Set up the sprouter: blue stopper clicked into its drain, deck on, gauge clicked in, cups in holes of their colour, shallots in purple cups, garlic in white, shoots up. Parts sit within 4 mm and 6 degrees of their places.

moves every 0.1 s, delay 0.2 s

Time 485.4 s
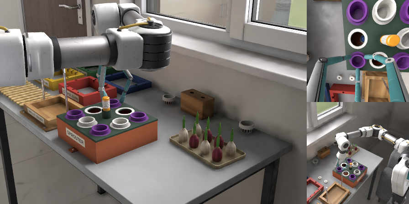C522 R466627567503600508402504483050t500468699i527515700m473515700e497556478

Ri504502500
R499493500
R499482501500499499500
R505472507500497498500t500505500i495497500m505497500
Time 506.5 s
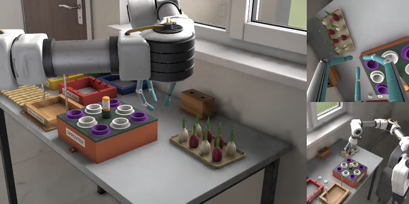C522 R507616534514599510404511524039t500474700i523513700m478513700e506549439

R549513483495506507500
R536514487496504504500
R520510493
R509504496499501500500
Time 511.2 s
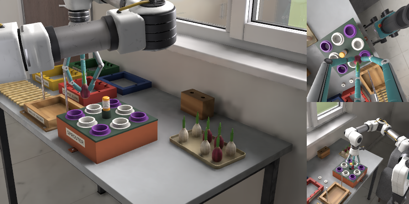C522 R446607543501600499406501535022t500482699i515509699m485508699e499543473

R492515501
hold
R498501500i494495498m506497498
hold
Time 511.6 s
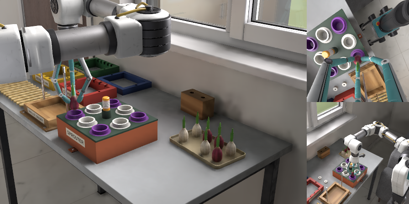C522 R438616544500600499406500534022t500482699i515509699m485508699e497548478

hold
R500504500
R500510501
R500515501
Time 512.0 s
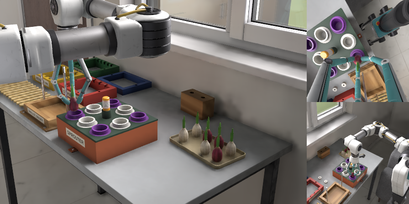C522 R438617544500600499406500534023t500482699i516509699m485508699e497548478

R499516501
R498514500
R498511500t500504499i495496499m504497499
R499508500t500501500i498499500m501499500
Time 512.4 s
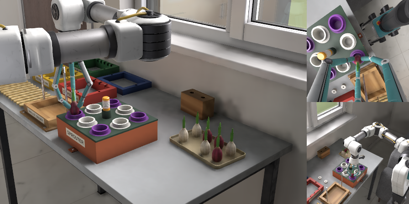C522 R438620544500600499406500534023t500482699i516509699m485508699e497551478

Rt500499500i501500500m499500500
R499502500t500499500i501501500m499501500
Rt500498500i502501500m498501500
Rt500498500m498501500
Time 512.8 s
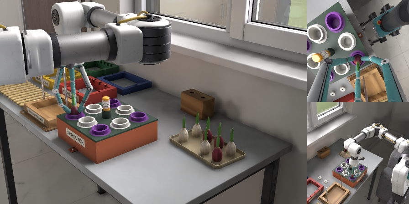C522 R438624544500600499406500534024t500481700i516509700m485509700e497552478

Rt500494500i505503500m494504500
hold
hold
R499485500e501490498
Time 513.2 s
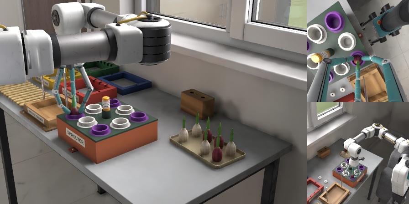C522 R438625544500600499406500534031t500477700i519511700m482511700e497553478

R499472500
R499459500
R502455499
R513458495
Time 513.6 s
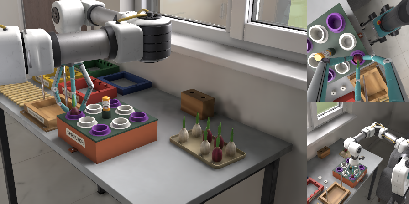C522 R438621544500600500406500534039t500474700i522512700m478513700e497550478

R527463490500501500500
R543473484
R555480480500502500500
R562488477
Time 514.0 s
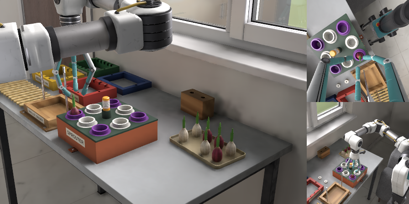C522 R442608543500600500406500534039t500474700i522513700m478513700e498543475

R565493476500502499500
R566497475500502499500
R566499476500503499500
R567502476
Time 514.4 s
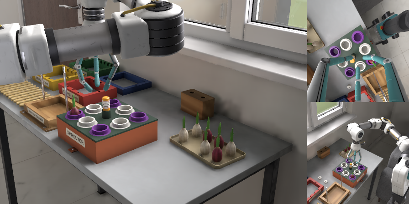C522 R462603536500600500407500536039t500474700i522513700m478513700e503542458

R567504476500503499500
R566506476500503499500
R566507476e501504463
R566508476499503499500
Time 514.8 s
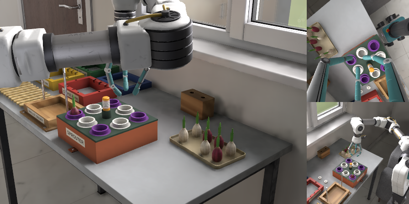C522 R481603529500600500408500538039t500474700i522513700m478513700e506544442

R566510476
R565512476500503500500
R564514476
R564517476500503499500
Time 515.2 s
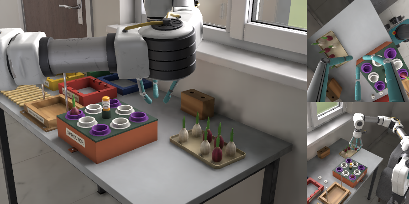C522 R506606519500600500409500542039t500474700i522513700m478513700e506546432

R563519477
R560521478500502499500
R556523480500502499500
R545522483
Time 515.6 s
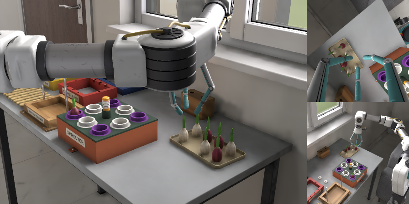C522 R528612511499600500410499544039t500474700i522513700m478513700e505549426

R533519488
R519512493
R508506497
hold
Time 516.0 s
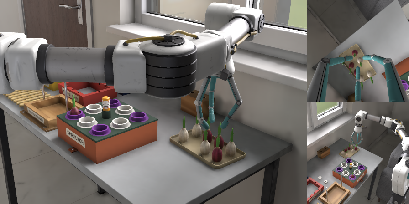C522 R544620505499600500411499546039t500474700i522513700m478513700e505552425

hold
hold
R498506500
R498515500
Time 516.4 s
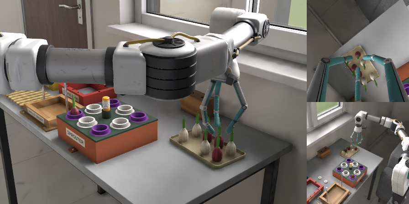C522 R547622504500600500411500546039t500474700i522513700m478513700e505552425

R498526500
R499531500
R498532500e500511502
R499529501
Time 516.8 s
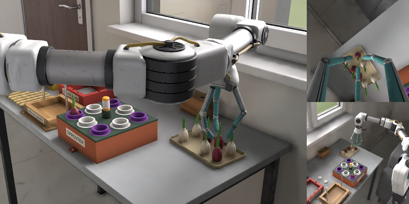C522 R547627504500600500411500546039t500474700i522513700m478513700e505554425

R498524500
R499518500t500503500i496498500m503498500
R499511500t500505500i494497500m505497500
R498506500t500505500
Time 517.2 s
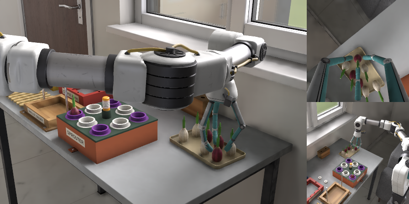C522 R547637504500600500411500546039t500474700i522512700m478513700e505557425

R498502500t500505500i494497500m505497500
Rt500505500i495497500m505497500
R499499500t500505500i494497500m505497500
Rt500503499i495497498m504498498
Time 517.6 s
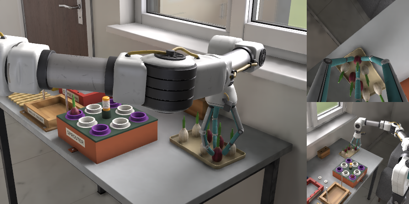C522 R547640504500600500411500546025t500481700i515509700m484510700e505559425

Rt500506497i490494495m509495496
Rt500507497m509494496
R498492500
R498479500i491494497
R494463501m509495497
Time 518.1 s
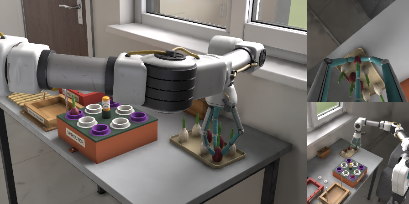C522 R547640504500600500411500546022t500482699i514508699m485509699e505559425

R486449502
R474443503
R461445505
R449453506
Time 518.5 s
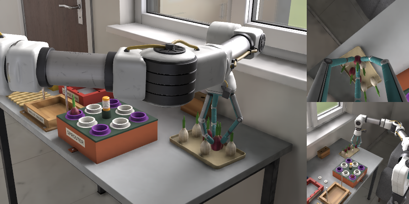C522 R545628505500600500411500546022t500482699i514508699m485509699e505555425

R440463508
R434472509
R431480509
R429487509e500495500
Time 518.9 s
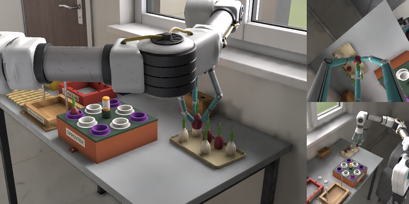C522 R531615507501600500411500546022t500482699i514508699m485509699e505550422

R429493509e500495503
R428497509e501497507
R428500509
R428504509500500501500
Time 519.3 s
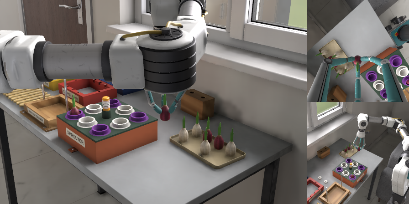C522 R509610510501600500411501546022t500482699i514508699m485509699e505547422

R429507510
R430509509
R433511509
R442512507
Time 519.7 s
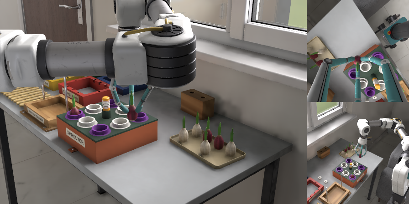C522 R483611514501600500411501546022t500482699i514508699m485509699e505547428

R454513506
R469510503
R483506502
hold
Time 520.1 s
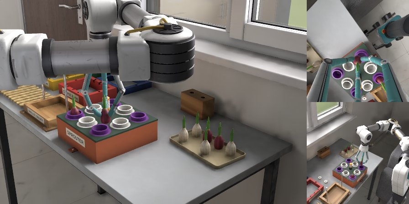C522 R465615516501600500411500546022t500482699i514508699m485509699e506549438

hold
hold
R497504500
R496509500
R496514500
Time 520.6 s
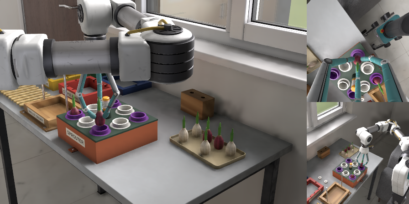C522 R462617517500600500411500546022t500482699i514508699m485509699e506550440

R497516500
R498515500e500505497
R499512500t500505499i493496498m507497498
R499508500t500502499i498499499m502499499
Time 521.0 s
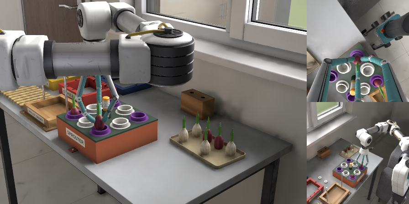C522 R461620517500600500411500546022t500482699i514508699m485509699e506552440

Rt500499500i501500500m499500500
R499502500t500499500i501501500m499500500
Rt500498500i501501500m498501500
Rt500497500i502501500m498501500
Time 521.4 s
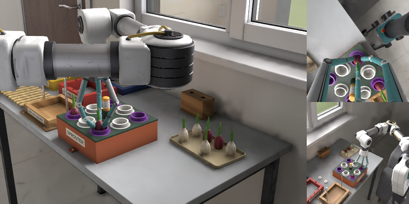C522 R461624517500600500411500546024t500481699i515509700m484510699e506553440

Rt500494500i506503500m495503500
Rt500496500i506503500m495503500
Rt500497500
R498497500
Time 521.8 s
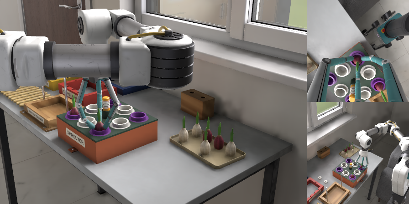C522 R461625517500600500411500546031t500477699i518511700m481511699e506553440

R498486500
R498473500
R499457500
R502447501
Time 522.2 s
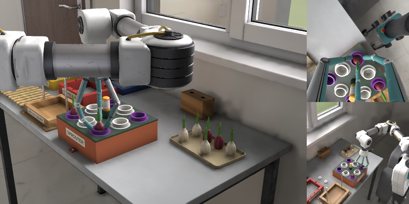C522 R461624516500600500411500546039t500474699i522513700m478513700e506553440

R512446503
R524450506500499500500
R540462509500498500500
R553474511500497500500
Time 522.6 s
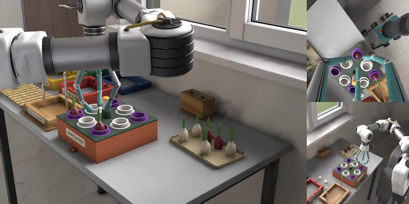C522 R462611517500600500411500546039t500474699i522513700m478513700e506546440

R561487512
R564496513500497499500e500500491
R565503513500497499500e500501496
R565508513500497499500
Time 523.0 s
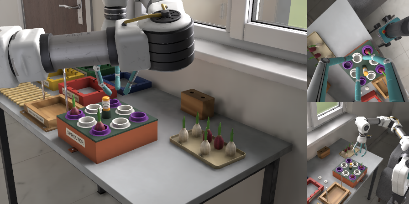C522 R478599520499600500410499544039t500474699i522513700m478513700e506543437

R565513513500497499500
R564517513500497499500
R562519513500497499500
R561522513500497499500
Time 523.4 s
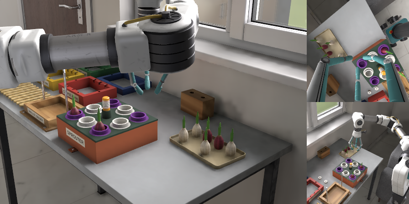C522 R497600524499600500409499541039t500474699i522513700m478513700e506544437

R561524512500497499500
R559527511
R555529511501498498500
R550529510501498498500
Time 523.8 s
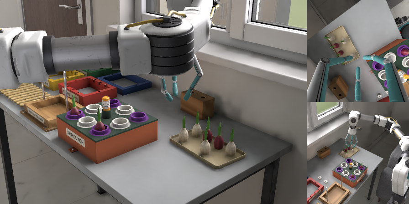C522 R521608528499600499407499537039t500474699i522513700m478513700e506547442

R540526508
R530521506
R517513504500499499500
R507506502
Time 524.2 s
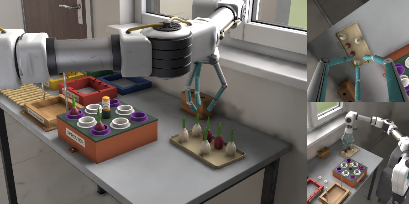C522 R539618531499600500406499535039t500474699i522513700m478513700e505550449

hold
hold
hold
R499510501
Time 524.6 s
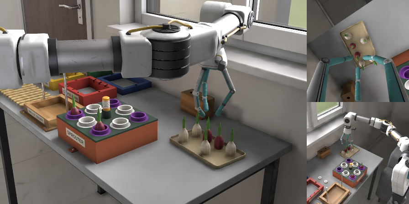C522 R543622532499600500406499534039t500474699i522513700m478513700e505552452

R499523502
R499535502
R499539501
R499535500501500499500
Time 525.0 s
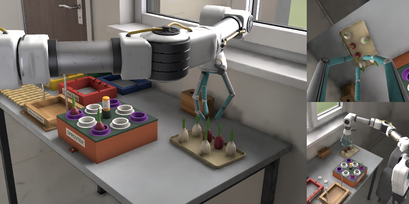C522 R544626533500600500406500534039t500474699i522513700m478513700e505553452

R499528500t500502501i497498500m502498500
R499518500t500504501i495497500m504497500
R498510500t500504500m504497500
Rt500506500i495497500m504498500
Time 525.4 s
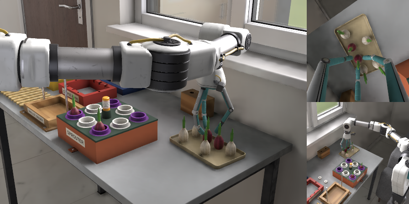C522 R544638533500600500406500534036t500475700i521512700m479512699e505559452

Rt500506500i495497500m504498500
Rt500505500i495497500m504498500
Rt500501500i499500500m501500500
Rt500505498i494496497m506497498
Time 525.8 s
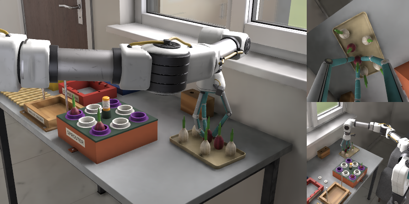C522 R544640533500600501406500534024t500482700i515509700m483509700e505560452

Rt500508497i490494496m509495497
R499491500
R498478500m509495497
R495460502
R489445504t500504499i493496498m506496498
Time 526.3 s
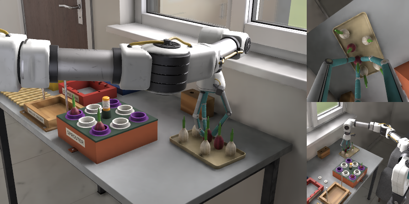C522 R544639533500600500406500534022t500483699i515509700m484509700e505560452

R480437508
R470436512
R459441517
R450449521499499500500e497476513
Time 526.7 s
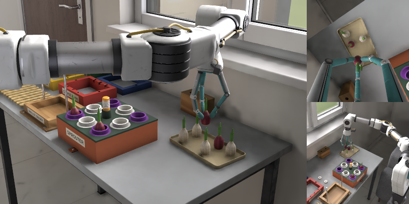C522 R540622535500600501406500534023t500483699i515509700m484509700e505554451

R442460524e496480516
R436470527
R432480528499500501500
R431488529
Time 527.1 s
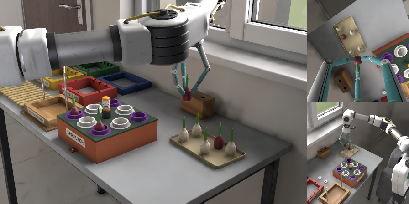C522 R524606542501600500406501534023t500483699i515509700m484509700e504545454

R430496529
R430503528
R430509528
R432515528
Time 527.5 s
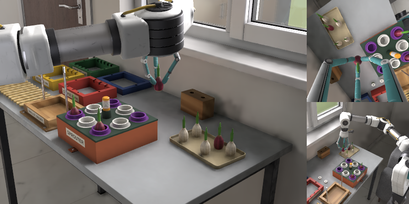C522 R502603551501600500406501534023t500483699i515509700m484509700e502543462

R434521527m507497498
R438525526
R445526522
R456524517
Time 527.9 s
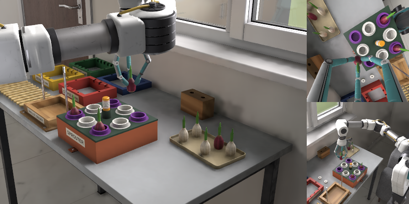C522 R480608561500600499406501534023t500483699i515509700m484509700e499545473

R470518512
R483510506
hold
hold
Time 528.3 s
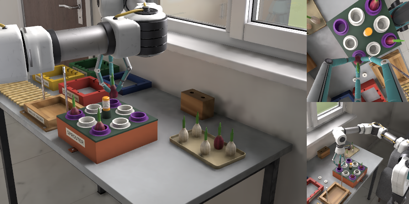C522 R467615566500600499406501534023t500483699i515509700m484510700e495549482

hold
hold
R498505501
R498511501
R498516501
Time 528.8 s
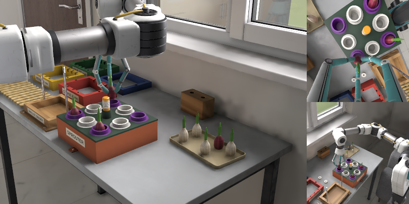C522 R466616567500600500406500534023t500483699i515509700m484510700e494549483

R498517500
R498515500
R499512499t500503499i495496498m505497498
R499507500t500501500i498499500m502499500
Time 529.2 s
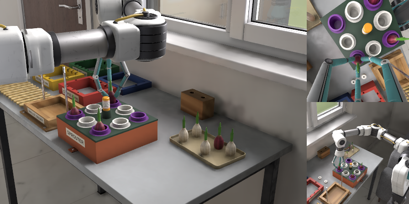C522 R466621567500600500406500534023t500483699i515509700m484510700e494552483

R499504500t500499500i500501500m499500500
Rt500499500i501501500m499501500
Rt500498500i502501500m498501500
Rt500498500i502501500m498501500
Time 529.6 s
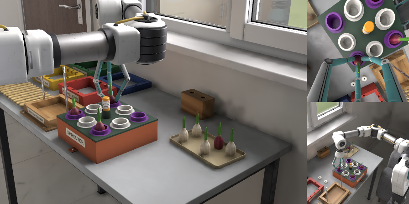C522 R466624567500600500406500534025t500482700i515510700m483510700e494554483

Rt500494500i506503500m495503500
Rt500494500
hold
hold
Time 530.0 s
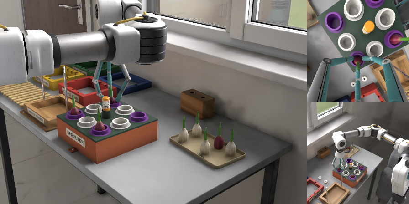C522 R466625567500600500406500534034t500477700i520512700m479512700e494554483

R499485500
R499471500
R500457500500499500500
R503452497
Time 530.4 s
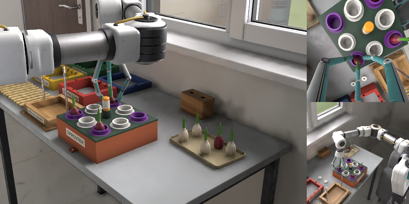C522 R466623567500600500406500534039t500474700i522513700m477513700e494553483

R515456491500497500500
R530463484500495500500
R546474476500492500500
R557483471500491500500
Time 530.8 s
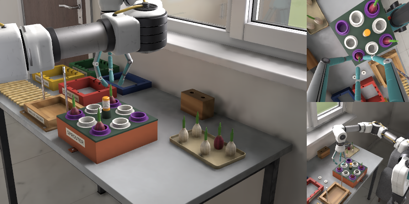C522 R468608566500600500405500532039t500474700i522513700m477513700e495546482

R563491468500490500500
R565496467500489500500
R565501466500488499500
R565505466499487499500
